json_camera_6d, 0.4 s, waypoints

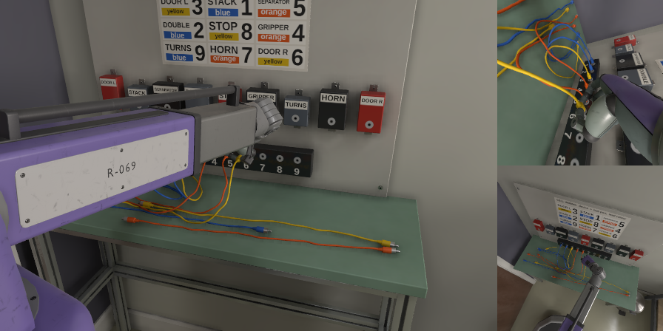R -21 -15 1084, 25 52 82, -88 -23 42, 0, tips 17 37 103, 20 60 104, 7 32 70, -8 29 64, -17 31 56. Base. Camera 1367, -1 -91 -42
{"arm": {"position": [-0.021, -0.015, 1.084], "rotation": [-0.403, 0.822, -0.402, -0.880, -0.228, 0.417], "gripper": 0.000, "thumb": [0.017, 0.037, 0.103], "index": [0.020, 0.060, 0.104], "middle": [0.007, 0.032, 0.070], "ring": [-0.008, 0.029, 0.064], "little": [-0.017, 0.031, 0.056]}, "base": [0.000, 0.000, 0.000]}

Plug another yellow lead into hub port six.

{"arm": {"position": [-0.019, -0.012, 1.138], "rotation": [-0.305, 0.841, -0.447, -0.938, -0.185, 0.292], "gripper": 0.000, "thumb": [0.019, 0.047, 0.098], "index": [0.021, 0.050, 0.098], "middle": [0.007, 0.032, 0.070], "ring": [-0.008, 0.029, 0.063], "little": [-0.017, 0.031, 0.056]}, "base": [0.000, 0.000, 0.000]}
